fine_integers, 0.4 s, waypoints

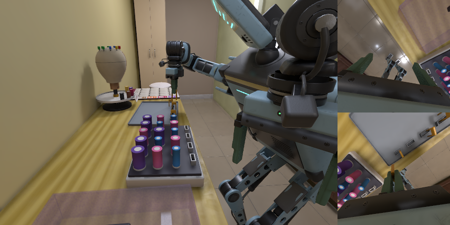R 371 -333 181, 2 1 -100, -65 -76 -2, 7. L 404 331 219, 0 0 -100, 47 -88 0, 110. Base. Camera 619 498 414, -23 -90 -38, -97 26 -2
37067,-33302,18111,-29285,10927,-265,656,40375,33109,21921,-30445,-7684,-68,11000,0,0,0

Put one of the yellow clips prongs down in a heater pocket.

38937,-18500,18035,-25709,16409,-763,0,40375,33101,21936,-30453,-7686,-75,11000,5,3,2
